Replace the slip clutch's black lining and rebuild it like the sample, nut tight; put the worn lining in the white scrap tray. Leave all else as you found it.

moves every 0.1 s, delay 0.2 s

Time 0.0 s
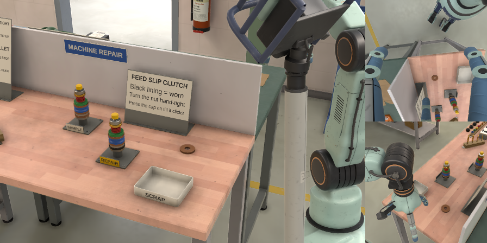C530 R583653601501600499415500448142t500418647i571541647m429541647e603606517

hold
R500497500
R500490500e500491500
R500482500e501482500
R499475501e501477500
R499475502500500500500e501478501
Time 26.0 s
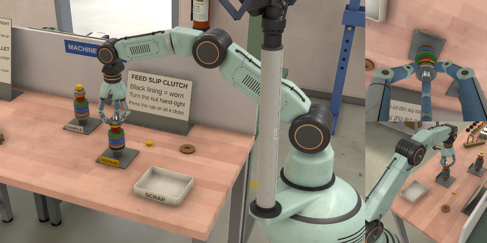C530 R437711611500600500407500537033t500476646i522512646m479513646e518631580

R501497500501445500500
R501497500500446501500
R501497501500445501500
R501497501501445500500
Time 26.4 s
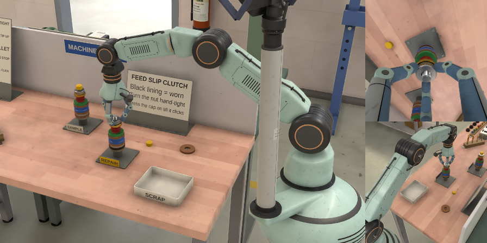C530 R437711611500600500410500456033t500475646i521513646m478512646e518631580

R500497500501445500500
R500497500500445500500
R501497501500445501500
R501497500501445501500
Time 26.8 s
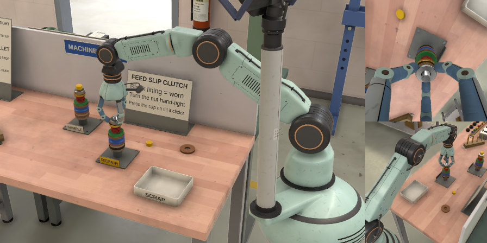C530 R437711611500600500481500402033t500476646i521513646m478512646e518631580

R500497500501445500500
R500496500501445500500
R500496500500449501500
R500497500500468500500
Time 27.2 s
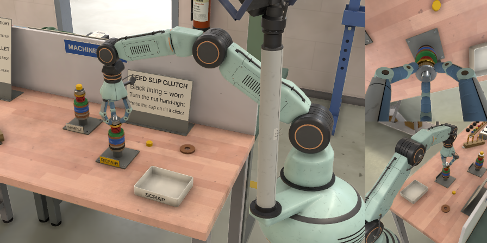C530 R437710611500600500559500420033t500475646i521513646m478512646e518631580

R500497500500488500500
hold
hold
Rt500512495i486490492m516490492
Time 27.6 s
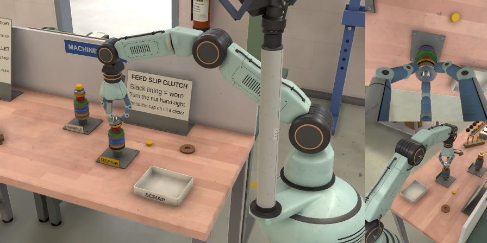C530 R437711611500600500574500433033t500476646i521513646m478512646e518631580

R501498500500501500500t500504499i495496498m506496498
R501498500500505500500t500499500i501501500m499500500
R500498500500512500500t500497500i503502500m497501500
R500499500500525500500t500495500i504503500m496502500
R501500500500539500500t500493500i505503500m494503500
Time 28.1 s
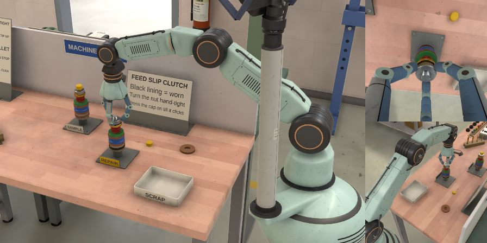C530 R437710611500600500568500426037t500474647i523514647m477513647e518631580

R501501500499548500500t500495500m496503500
R500500500499554500500t500498500
R500500500499555499500
R500500500499554499500
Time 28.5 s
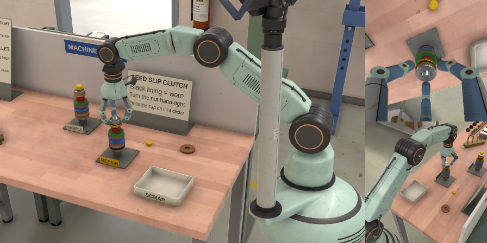C530 R438710611500600500495500400049t500468647i528516647m472516647e518630580

R500501500500555500500
R500501500500554500500
R500500500499555500500
R500500500499554500500
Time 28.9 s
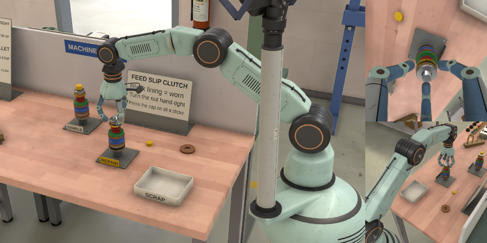C530 R438710611500600500430500429049t500468647i528517647m472516647e518631580

R500500500500555500500
R500500500500555500500
R500500500499555500500
R500500500499555500500
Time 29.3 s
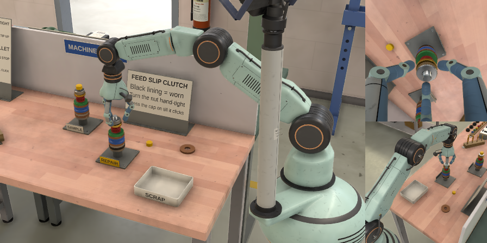C530 R438710611500600501401500513049t500468647i528517647m472516647e518631580

R500500500499555500500
R500500500499555500500
R500500500499555500500
R500500500499555500500
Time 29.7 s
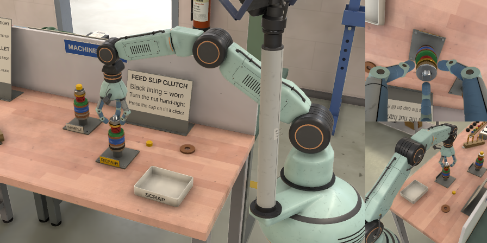C530 R438710611500600500443500582049t500468647i528517647m472516647e518631580

R500501500500554500500
R500501500500554499500
R500500500499554500500
R500500500499555500500
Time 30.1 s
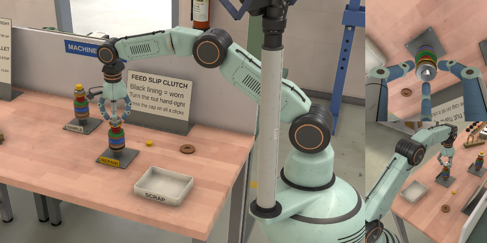C530 R438710611501600500512500599049t500468647i528517647m472516647e517631580

R500500500500555500500
R500500500500555500500
R500500500499555500500
R500500500499551500500
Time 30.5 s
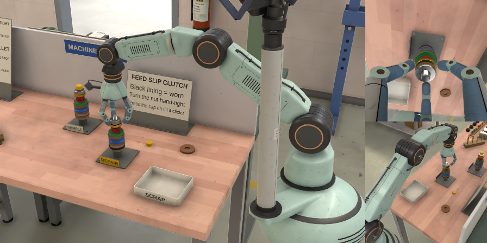C530 R438710611500600500586500550049t500468647i528517647m472516647e518631580

R500500500500533499500
hold
R500500500500501500500
R500500500
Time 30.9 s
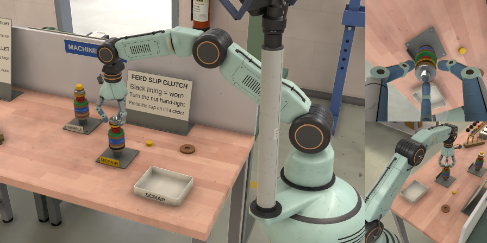C530 R438710611500600500599500513049t500468647i528517647m472516647e518631580

Rt500506500i495497500m506497500
R500500500500500500500t500512500i490494500m511494500
Rt500512500i490494500m511493500
Rt500509500i490494500m510494500
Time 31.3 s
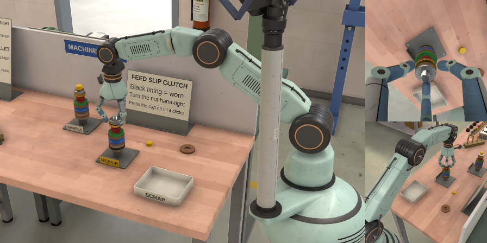C530 R438710611500600499599500513040t500473647i524515647m476514647e518631580

Rt500505497i495497497m506496496
Rt500511494i487492493m514491492
Rt500518490i480488487m521487486
hold
